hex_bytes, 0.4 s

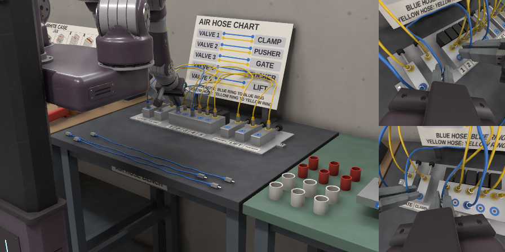R -52 527 1700, 21 73 66, 95 1 -31, 9. L -118 534 1749, 69 72 6, 10 -1 -100, 9. Base. Camera 621, -1 34 94, 100 2 0

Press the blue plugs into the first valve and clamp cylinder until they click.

7F17FC80D800800800FEB7DD820815800800800FEB800800800
